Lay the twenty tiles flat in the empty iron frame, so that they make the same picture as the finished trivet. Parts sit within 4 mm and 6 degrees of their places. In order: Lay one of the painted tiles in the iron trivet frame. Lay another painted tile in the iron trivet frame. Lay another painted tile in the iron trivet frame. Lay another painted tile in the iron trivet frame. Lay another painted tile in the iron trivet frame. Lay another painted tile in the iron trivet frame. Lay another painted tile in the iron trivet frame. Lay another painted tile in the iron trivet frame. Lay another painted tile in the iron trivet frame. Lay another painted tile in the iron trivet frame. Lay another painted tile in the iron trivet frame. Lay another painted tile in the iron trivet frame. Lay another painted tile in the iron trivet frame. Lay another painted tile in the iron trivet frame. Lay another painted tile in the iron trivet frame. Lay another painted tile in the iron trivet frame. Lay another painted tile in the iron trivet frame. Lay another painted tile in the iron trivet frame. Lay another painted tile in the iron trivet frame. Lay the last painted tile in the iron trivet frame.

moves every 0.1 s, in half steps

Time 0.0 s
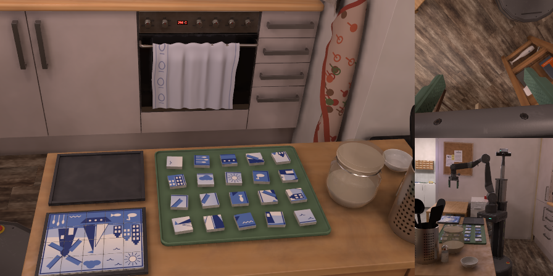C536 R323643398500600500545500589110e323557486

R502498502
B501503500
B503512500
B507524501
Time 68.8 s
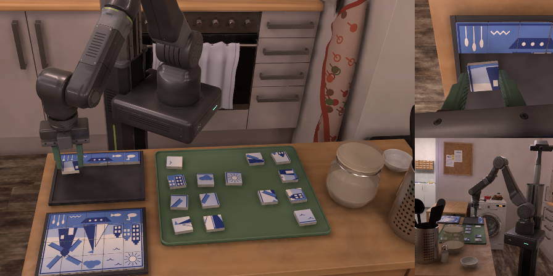C536 R423696478500600500598500521041e464572531

R485506504500516500500
R490510503500512500500
hold
hold
R502498502
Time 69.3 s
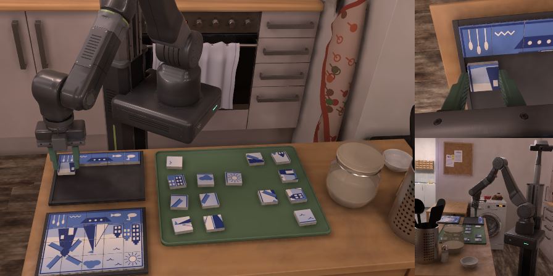C536 R421697478500600500599500514041e462573530

hold
R499502504
R497510506498502500500
R495514505
R495512505
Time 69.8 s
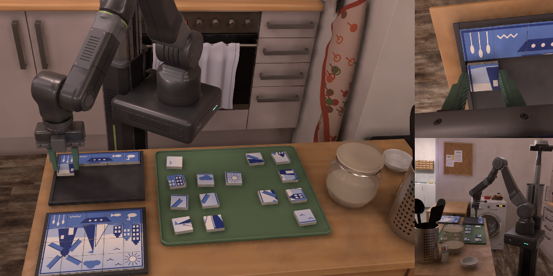C536 R420699479500600499599500513041e461574529

R497510506
R499508506
R499504504500500500513
hold
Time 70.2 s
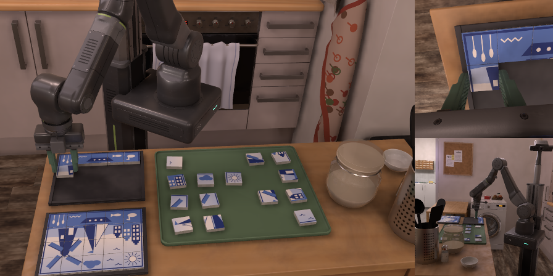C536 R419701480500600499599500514041e460575529

hold
hold
hold
hold
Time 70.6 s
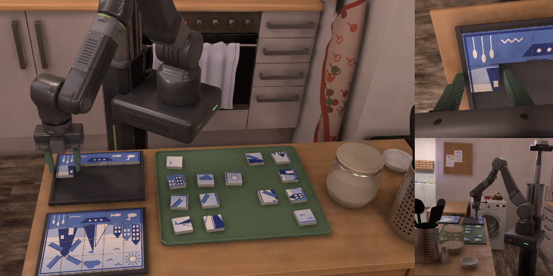C536 R419701480500600500599500513054e460575529

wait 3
R504486501
R510476501
R532476503
R558484502
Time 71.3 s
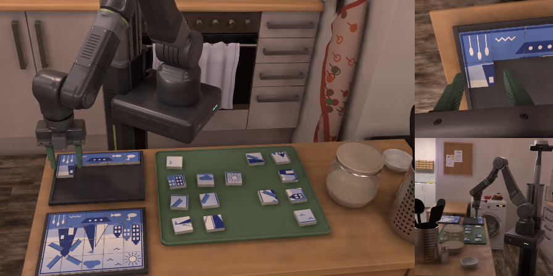C536 R422698480500600500599500513054e462572531

R585488502
R603492503500498500500
R617492505
R623492503
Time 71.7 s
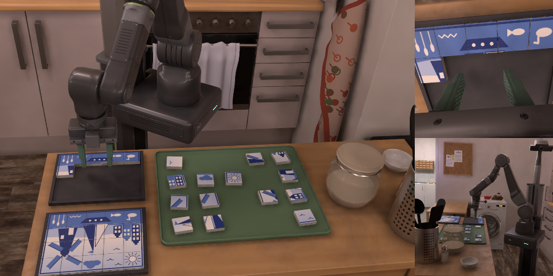C536 R447695481500600499599500514054e477567536

R626492506
R629494504
R629494504
R627496504
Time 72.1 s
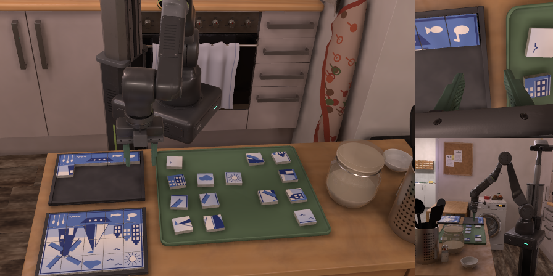C536 R471694481499600499599501514054e487565539

R627496504
R627498504500498498500
R627498504
R627500504
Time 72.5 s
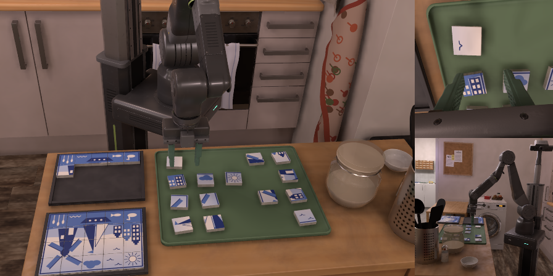C536 R499694482500600500599500515054e499564542

R629500504
R629500504
R627502504
R627504504
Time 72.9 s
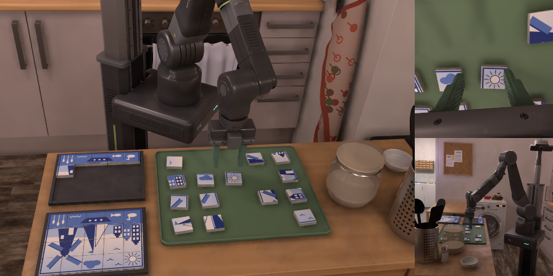C536 R530694483500600500599500515054e515567543

R627502504500498500500
R625504504
R613504502
R595506501
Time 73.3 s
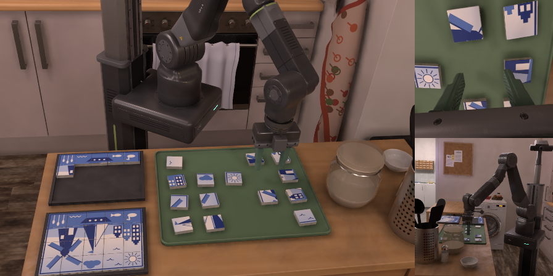C536 R554695484499600500599501516054e525571543

R568508502
R544508502
R520504503
R504500501500500498500
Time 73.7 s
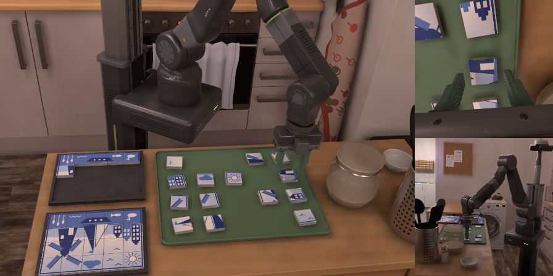C536 R565697485499600500599501516054e531574542

hold
hold
R500498502
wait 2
R497498504
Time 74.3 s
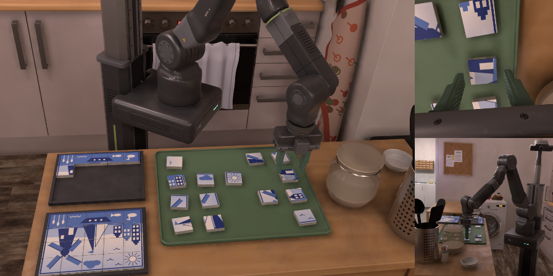C536 R565697484500600500599500516054e531574542

hold
R498498502
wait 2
R500510502
R500522502
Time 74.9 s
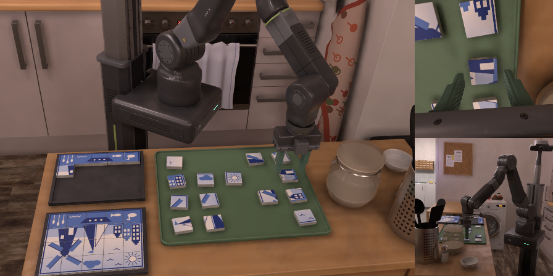C536 R565698484500600500599500516054e531574541

R500522502
R498514502500500500496
R498506502
R498502502500500500496
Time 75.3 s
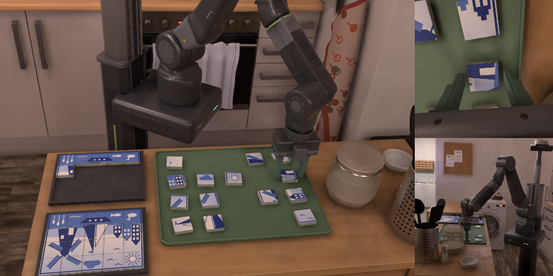C536 R565702484500600500599500516054e533576540

hold
R500498502498500500496
hold
R500498502500500500496
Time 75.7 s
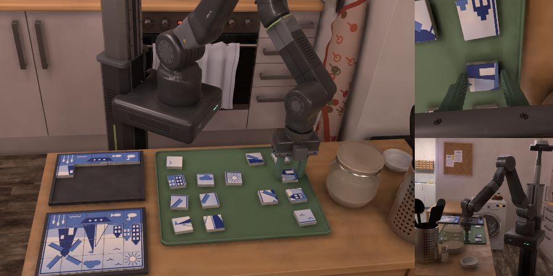C536 R565702484500600499599500516046e533576540

hold
R498498502500500500496
hold
R498496502500500500496
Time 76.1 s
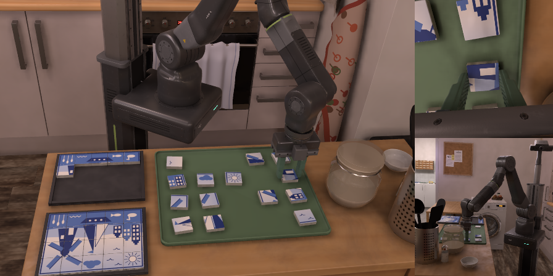C536 R565702484500600500599500516041e533576540

R498482502500500500505
R492468503
R467470501500492500500
R441480502500482500500
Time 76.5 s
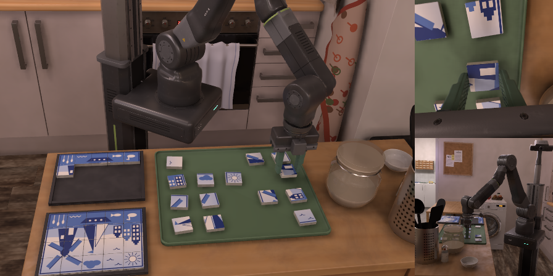C536 R562697484500600500598500518041e529573542

R417488500502472500500
R397490499502466500500
R383490497502462500500
R375492498500458500500
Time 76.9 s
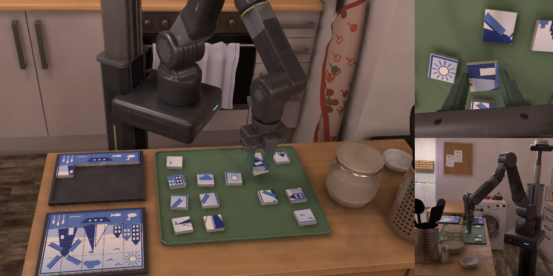C536 R540695484500600501591499542041e518568542

R371494498500456500500
R371492498502456500500
R371494498502458502500
R371496500500458502500
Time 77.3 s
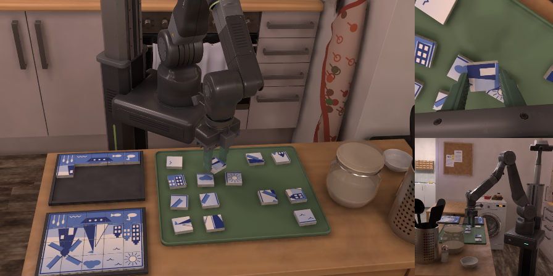C536 R512694483500600502572498569041e505565542

R371498498500456500500
R371498498502456500500
R371498498502456502500
R371500498502456502500
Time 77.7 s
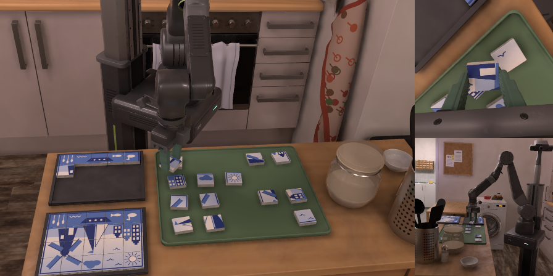C536 R483694482500600503545497589041e493565540

R371502498502456500500
R371502496502458500500
R371504496500458500500
R373506496500458500500
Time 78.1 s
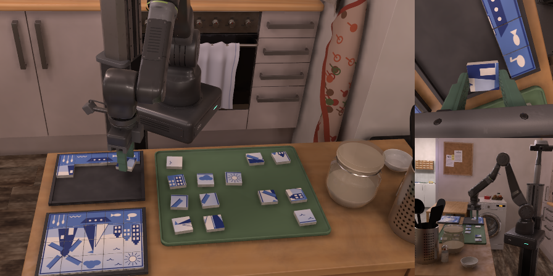C536 R455694481500600504514496599041e480567535

R387506498502462500500
R405506499502466500500
R430510498500476500500
R454510497500484500500
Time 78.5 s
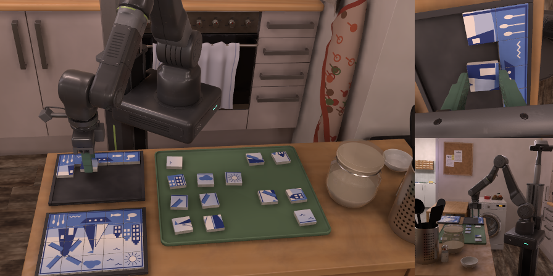C536 R434696480500600505490495599041e469571531

R480506499
hold
hold
R502498500
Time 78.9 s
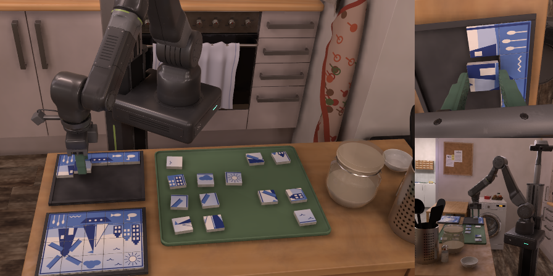C536 R431697480499600505486495599041e467572530

hold
R502500500
hold
hold
R502498500
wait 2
R502506502504500501500
